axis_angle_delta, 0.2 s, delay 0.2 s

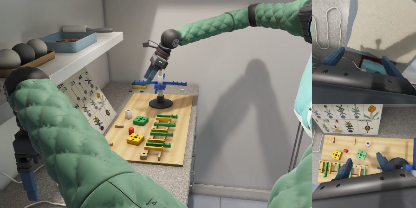R 708 -462 222, 50 14 -85, 26 -97 0, 72. L 808 303 244, 0 0 -100, 0 100 0, 110. Base. Camera 488 787 642, 13 -91 -40, -99 -14 -2

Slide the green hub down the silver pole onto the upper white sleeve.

right position: 0.6 4.0 -9.8; rotation: 0.00 0.06 -1.00 25.2
left position: 0.0 0.0 0.0; rotation: -0.96 -0.26 -0.02 0.1
base: 0.0 0.0 0.0
